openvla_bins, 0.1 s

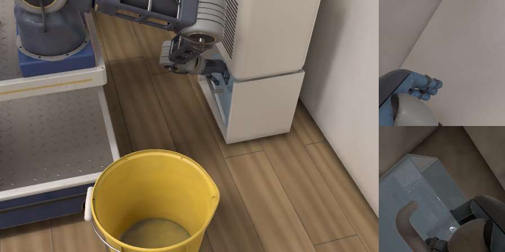R 100 -145 1564, 30 61 73, 91 -42 -2, 0, tips 13 31 104, 18 42 105, 3 41 105, -10 41 102. L 95 -606 1133, 76 55 -34, -62 48 -62, 81, tips 13 10 103, 18 -89 104, 3 -89 105, -11 -90 102. Camera 1153, 3 -70 -72

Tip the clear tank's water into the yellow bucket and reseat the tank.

128 128 128 128 128 128 0 128 128 128 128 128 128 128 128 128 128 128 128 128 128 128 128 128 128 255 128 128 128 128 128 128 128 128 128 128 128 128
